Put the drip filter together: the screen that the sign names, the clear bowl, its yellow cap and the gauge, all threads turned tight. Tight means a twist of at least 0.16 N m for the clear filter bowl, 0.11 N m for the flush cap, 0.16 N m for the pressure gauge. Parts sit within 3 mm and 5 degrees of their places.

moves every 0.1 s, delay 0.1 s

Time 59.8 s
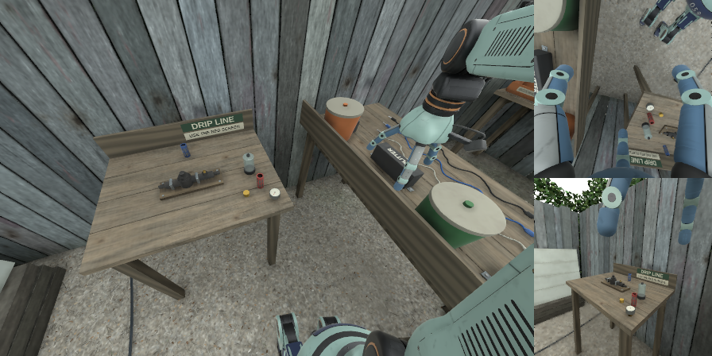C549 R585586340501600500401501487142t500418647i571541647m429541647e555509259

hold
B503502500
B510508500
B519515500
B528522500
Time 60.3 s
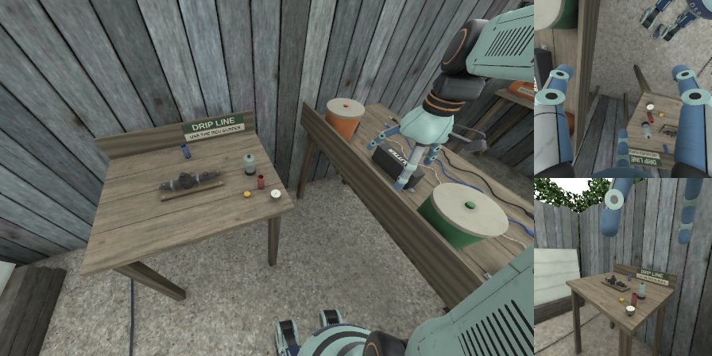C549 R585586340500600500401500487142t500418647i571541647m429541647e554509260

B535528500
B540531501
B541532501
B541532500
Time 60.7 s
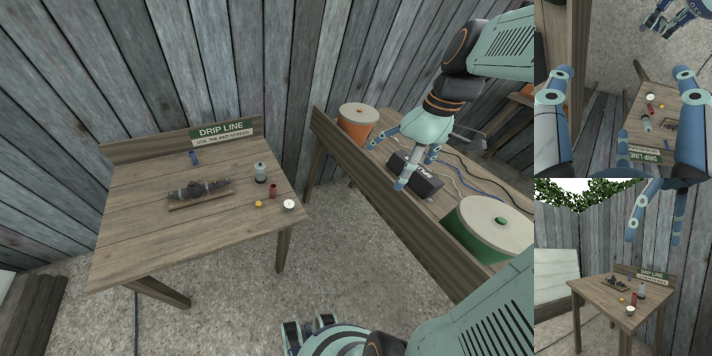C549 R585586340501600500401501487142t500418647i571541647m429541647e555509259

B539530500
B534527500
B527521500
B518514500
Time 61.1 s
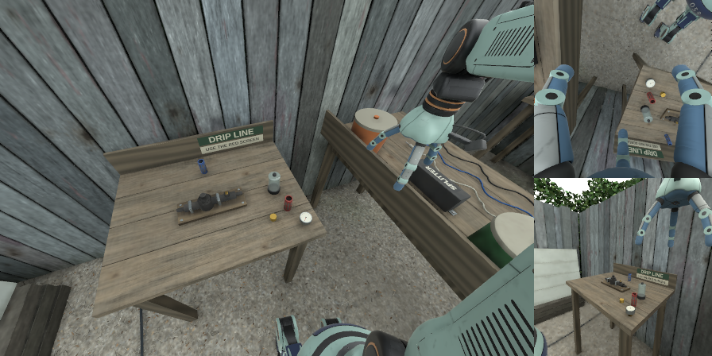C549 R585586340501600499401501487142t500418647i571541647m429541647e556509258

B508507500
hold
hold
hold
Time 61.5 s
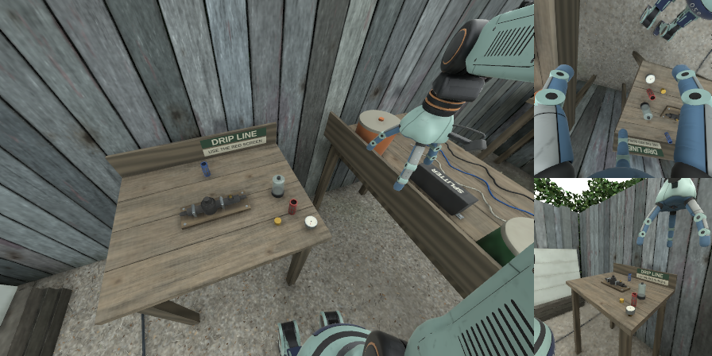C549 R585586340501600500401501487142t500418647i571541647m429541647e555509259

hold
hold
hold
hold
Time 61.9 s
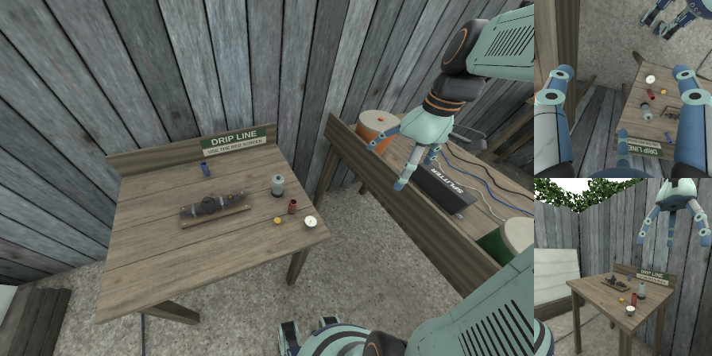C549 R585586340501600500401501487142t500418647i571541647m429541647e555509259

R492507502500499500500t500508500i493496500m507496500
R483516505500497500500t500512500i490494500m510494500
R472526507500495500500t500511500i490494500m510494500
R464533509500494501500t500509499i491495499m509495499
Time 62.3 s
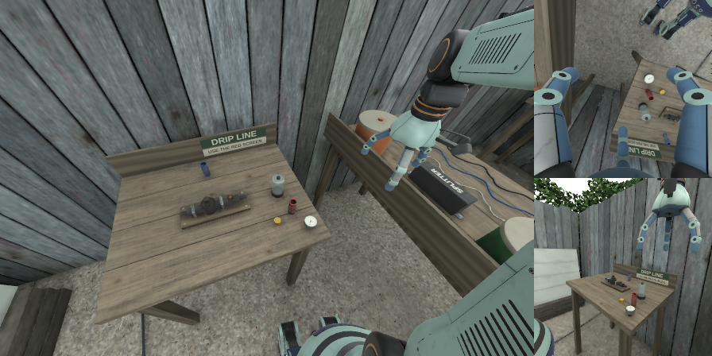C549 R576594342501600499402501482123t500430647i560535647m440535647e555509260

R459537510500493501500t500506500i491495500m509495500
R458538511501493500500t500505500i490495500m510495500
R457540511501492500500t500505500i490494500m510494500
R458540510500492501500t500507500i490494500m510494500
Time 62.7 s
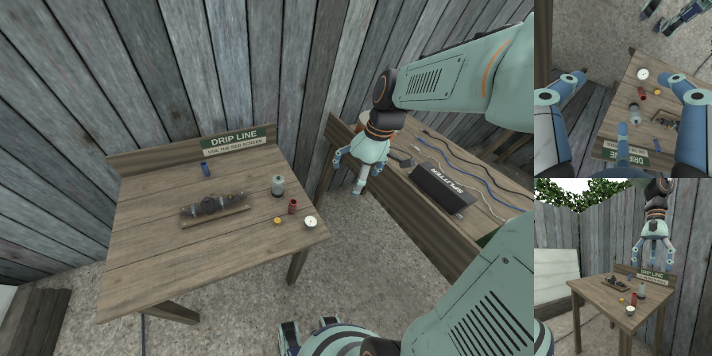C549 R557611347501600500404501471101t500437647i549528647m451528647e553511267

R459540511500492501500t500508500i490494500m510494500
R459541511501492501500t500508500i490494500m510494500
R459541511501493501500t500508500i490494500m510494500
R460541511500493500500t500508500i490494500m510494500
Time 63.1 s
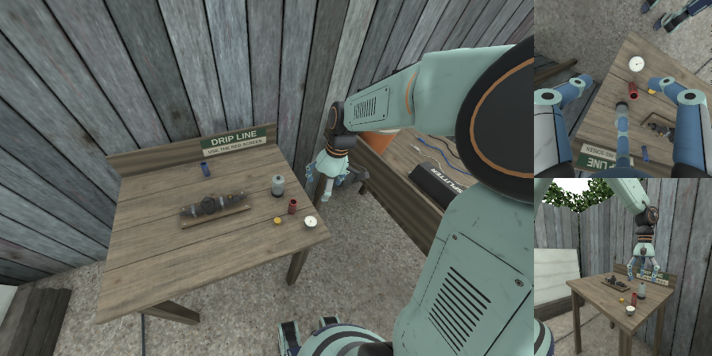C549 R541627351500600500408500461080t500446647i539522647m461522647e549516278

R462541510500493500500t500509500i489494500m511494500
R466539509501493501500t500511500i495497500m505497500
R476531506501494501500t500512500i495497500m505497500
R486523504t500512500i497498500m503498500
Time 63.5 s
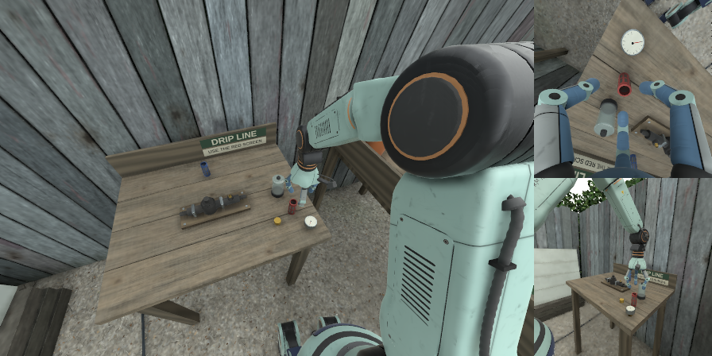C549 R526645354501600500413500451056t500460647i530517647m470517647e542523290

R494512502t500501499i497498499m503498499
R499503501500499501500t500505498i490494497m510494497
Rt500502499i497499499m503499499
R500500500500500500500t500510499i492496498m508496498
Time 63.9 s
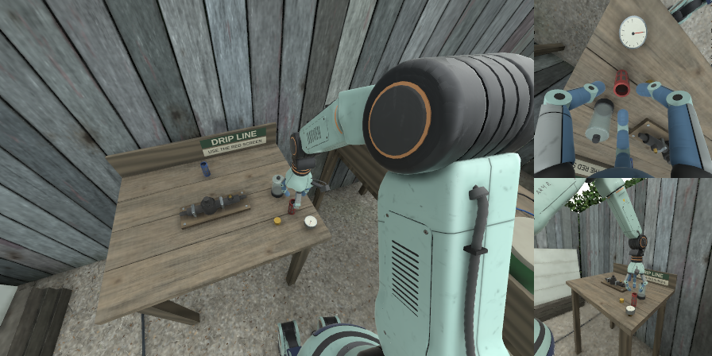C549 R525647355500600500413500450043t500465645i523513645m477513645e541525292

R500500500t500502501i504503501m496502501
Rt500499501i502501501m498501501
Rt500499501i505503502m495503502
Rm497502501
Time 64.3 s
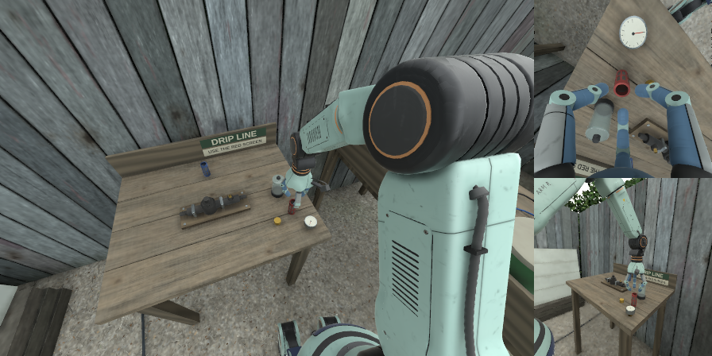C549 R525647355500600500413500451045t500467646i525515646m475514646e541525292

R499504501t500504500i499499500m501500500
R498513502t500501500
R498519503t500505498i491495497m509495497
R499521502t500502499i497498499m503498499
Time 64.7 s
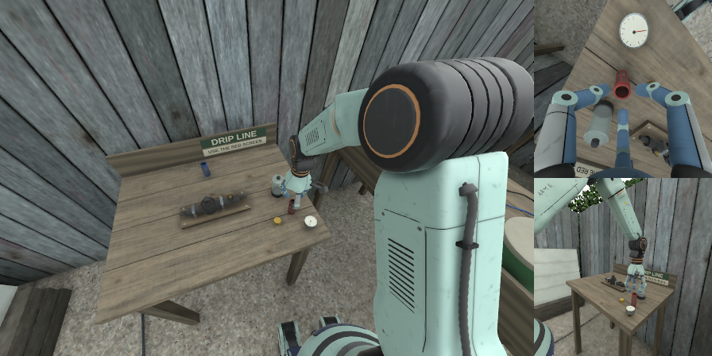C549 R525653355500600500413500451037t500471646i522513645m478513645e540528295

R500520501t500506499i493496498m507496498
R500518500t500502502i499499502m501499502
R500512500
Rt500503501i499499502m501499502
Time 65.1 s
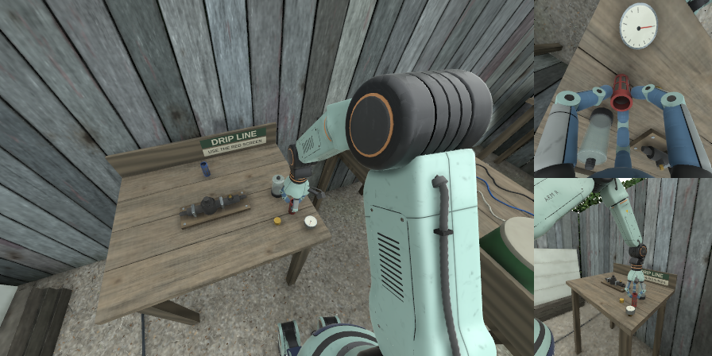C549 R525659356500600500413500451031t500474647i520511646m480512646e539531299

R500501500t500505500i496498500m503498500
Rt500506500i495497500m505497500
Rt500501499i498499499m501499499
R496496500t500506497i492495496m508495496
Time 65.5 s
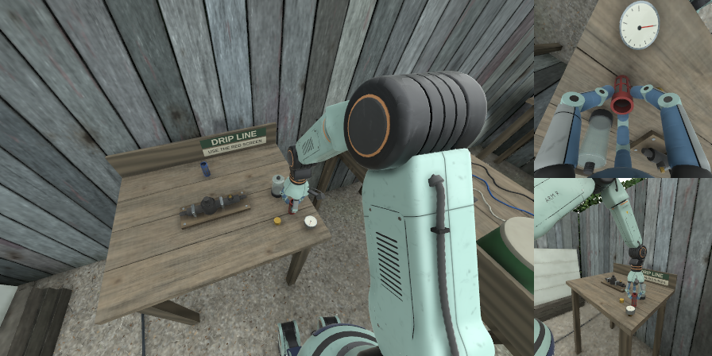C549 R524659356500600500413500451028t500477647i518511647m481511647e539531299

R488489499500498500500t500512494i484491491m515491491
R474481499500496500500t500516493i481488489m520489489
R459476499500494500500m518490490
R449475499500492500500
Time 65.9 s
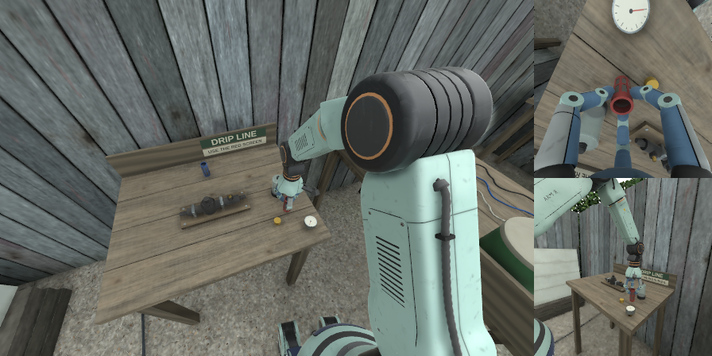C549 R511650355500600500417500445025t500478646i517510646m483510646e535529295

R444476499500491500500
R442477499500491500500
R441478499500491501500
R442480499500491501500
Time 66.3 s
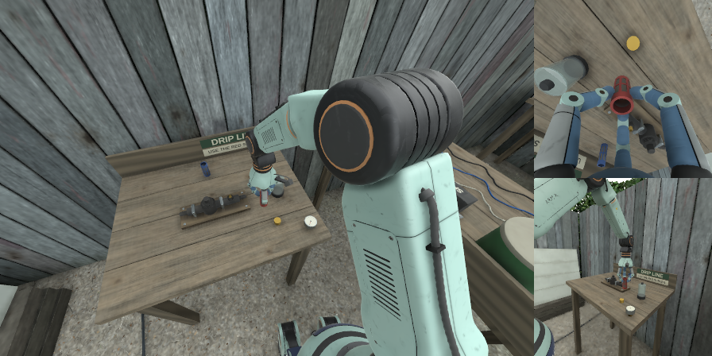C549 R489641354501600500424501435025t500478646i517510646m483510646e526529292

R442481499500491501500
R441482499500491501500
R440483499500491500500
R441485499500492500500
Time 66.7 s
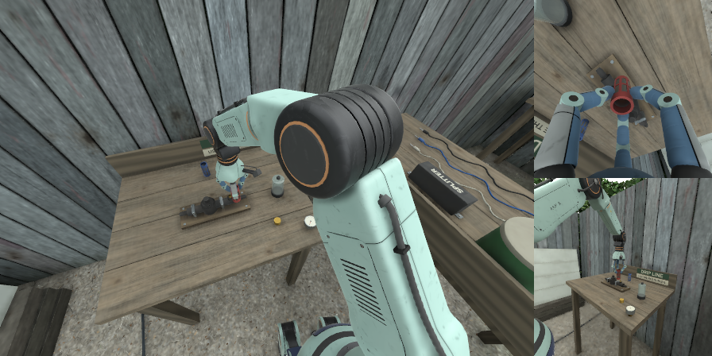C549 R463633353501600500433501426025t500478646i517510646m483510646e515535292

R442487500500492501500
R450493500500493501500
R465500499500495501500
R480503500500497501500
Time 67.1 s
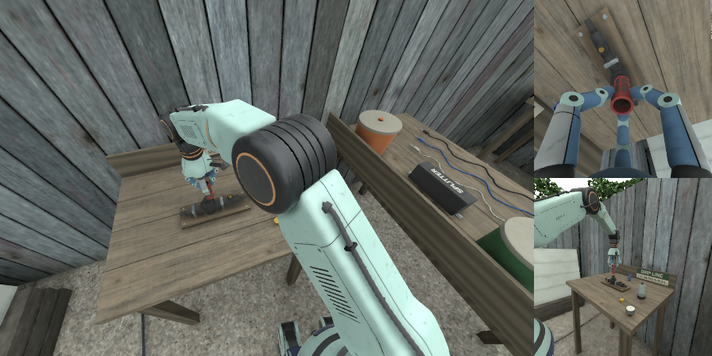C549 R442630352501600500441501419025t500478646i517510646m483510646e503545293

R492502500
hold
hold
hold
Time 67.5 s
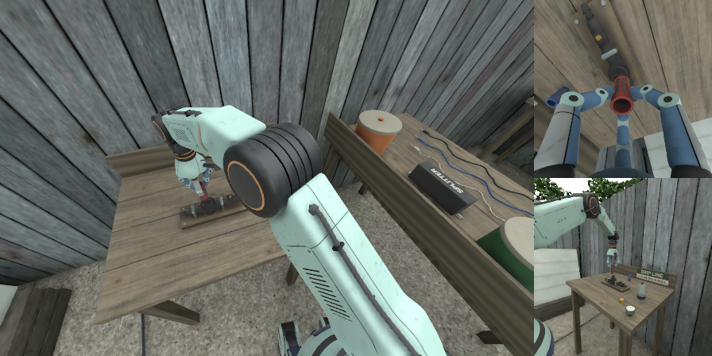C549 R440631352500600500442500419025t500478646i517510646m483510646e502546293

R500504504
R500508508
R500510507
R500510503
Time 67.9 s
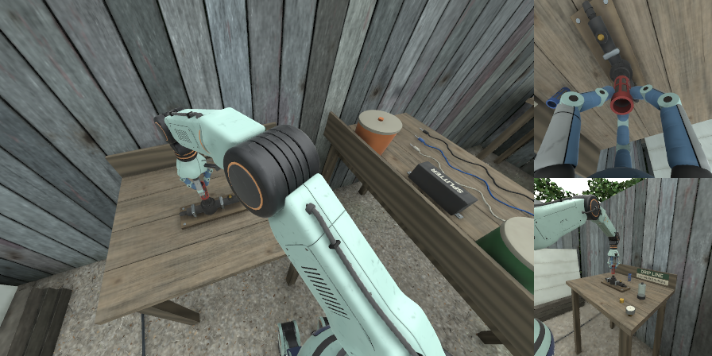C549 R440634354500600500442500419025t500478646i517510646m483510646e501549295

R500510500m516490491
R500509500
R500509500
R500509500
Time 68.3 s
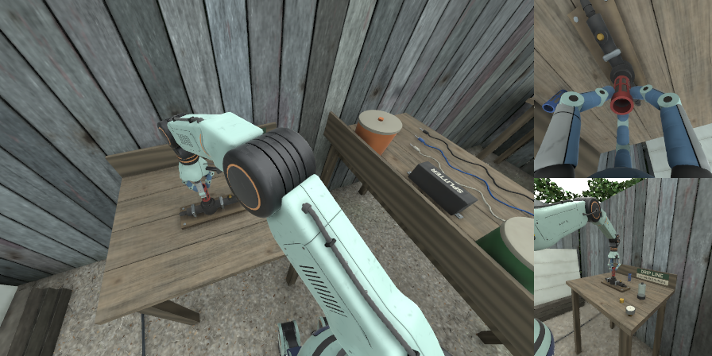C549 R440637354500600500442500419025t500478646i517510646m483510646e500550296

R500510500
R500512500
R500513500
R500513500
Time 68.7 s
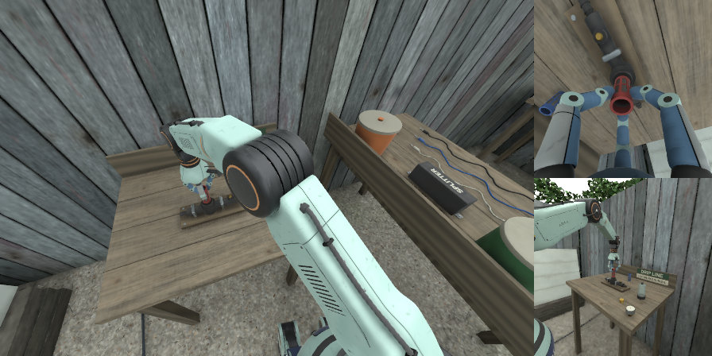C549 R440641354500600500442500419025t500478646i517510646m483509645e500551296

hold
hold
hold
R500503500t500508497i491494496m509495497
R500499500t500499500i499500500m501500500
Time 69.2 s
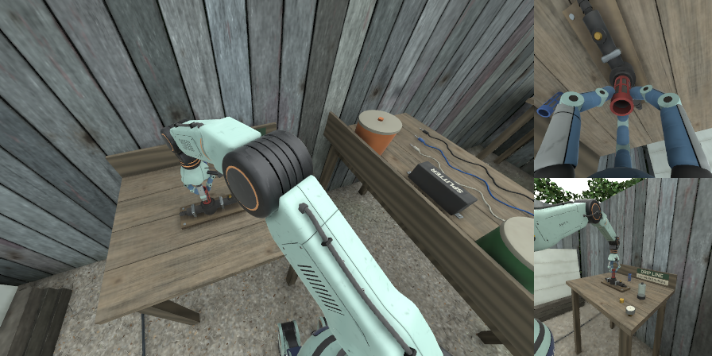C549 R440641354500600501442500419025t500478646i517510646m483510646e500551297

R500494500499499500500t500498500i502501500m498501500
R501487500500497500500t500496500i503502500m497502500
R504475501500494500500t500490500i510506500m490505500
R511468503500491500500t500498500i503502500m497502500
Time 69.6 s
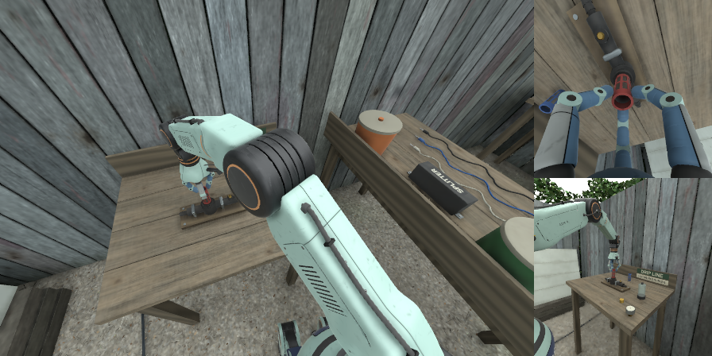C549 R441635354500600500446500416035t500473646i521513646m479512646e501549296

R527472510500490500500t500489500i512506500m489506500
R542482516500489500500t500489500i512506500m488507500
R551492519500489500500i511506500
R552499519500489500500
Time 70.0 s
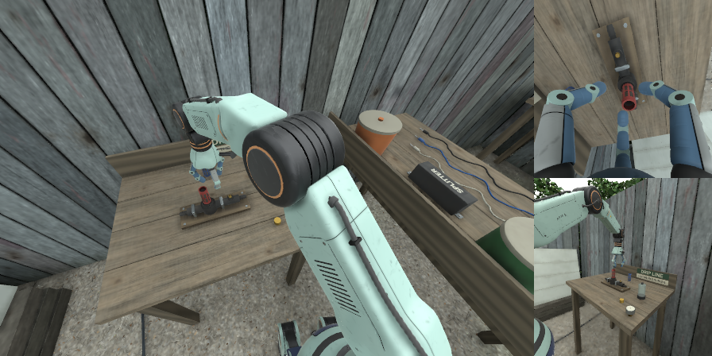C549 R456627361499600500460500408062t500460647i533519647m467519647e511541296

R552503519500489499500
R552505519500489499500
R552506519500489500500
R553508519501489500500
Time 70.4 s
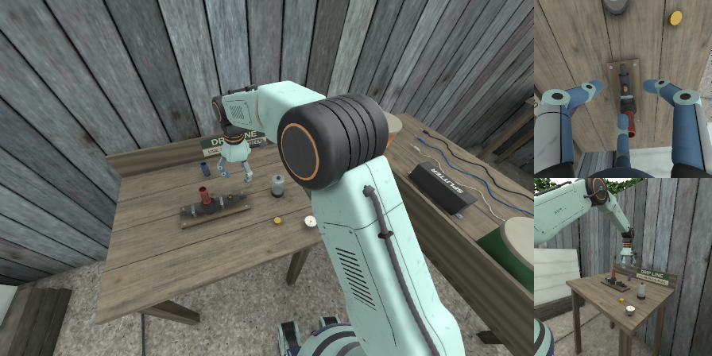C549 R479629370499600500476499403067t500459647i536521647m464521646e522537299

R552511519501489499500
R550512519500489499500
R548515518500489499500
R543516516501490500500
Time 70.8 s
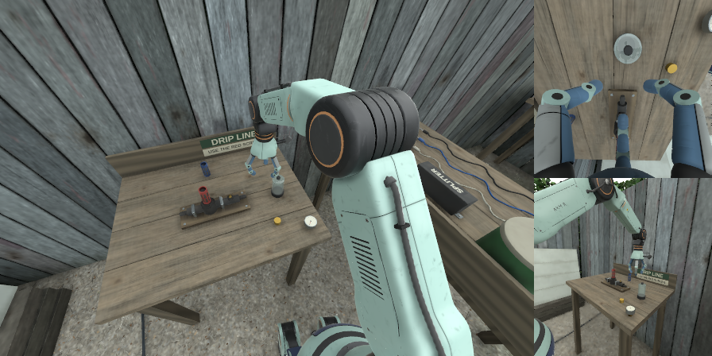C549 R503635379500600500494500400067t500459646i536521647m464521646e530538303

R531515511501493500500
R519513506500496499500
R508508503500498499500
R502503501
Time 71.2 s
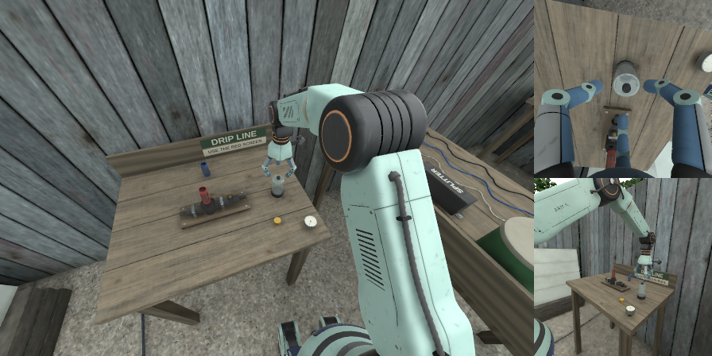C549 R510639382500600500500500400067t500459646i536521647m464521646e534540306

hold
hold
R500504497t500501500i499499500m501500500
R500509493t500504499i494497499m505497499
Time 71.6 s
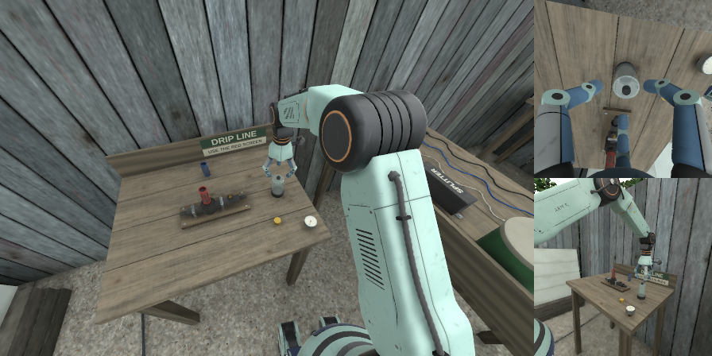C549 R510640381500600500500500400067t500459647i536521647m464521646e534539306

R500512494t500501500i499500500m501500500
R500514498m501500500
R500515500m499501501
R500514501i501500500
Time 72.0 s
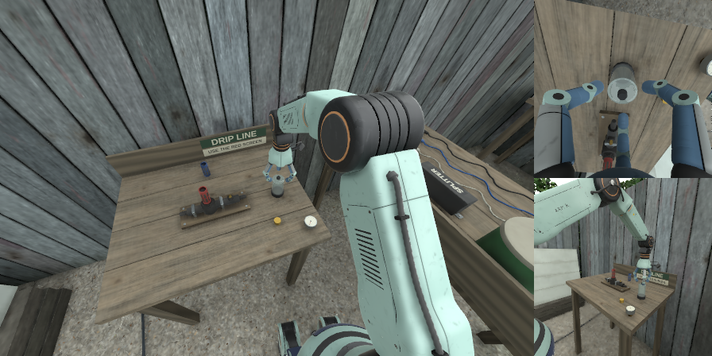C549 R511646380500600500500500400063t500460646i534520647m466520646e533541306

R500514500
R500514499t500505500i496497500m504497500
R500514500
R500512500t500505500i496498500m505497500
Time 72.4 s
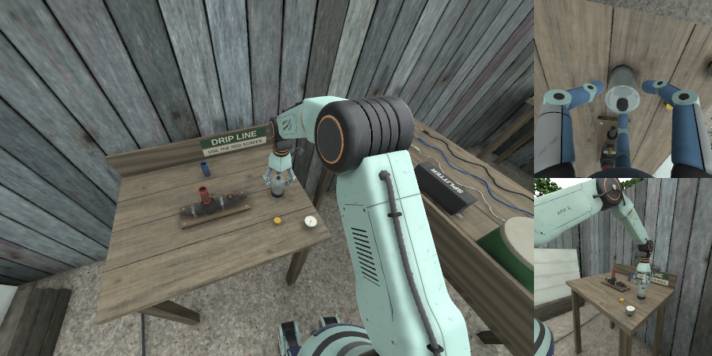C549 R510652380500600500500500400058t500464646i532518647m468519647e533543309

R500507500t500505500i496498500m505497500
Rt500505500i496498500m505497500
Rt500505500i496498500m505497500
R500500500t500499500i496498500m501500500
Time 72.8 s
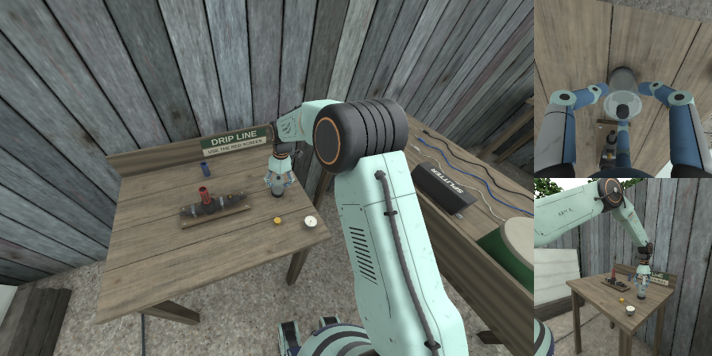C549 R510654380500600500500500400048t500468647i528516647m472516647e533544309

R499499500t500499500i496497500
R494491498500498500500t500506498i494496498m508495497
R486481495500496500500t500513496i486492494m516491493
R473472491500493500500t500518494i481490491m522487490
R462466487500491500500
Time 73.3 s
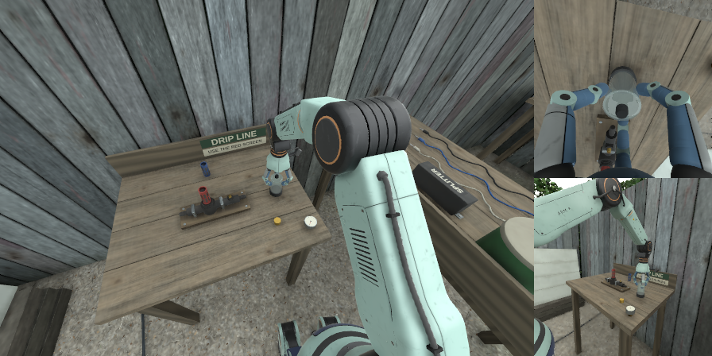C549 R506648378500600500504500400045t500469646i526514646m473516646e530541306

R456464485500489500500m520488492
R453464485499488500500
R451465484499488500500
R451467484500488501500
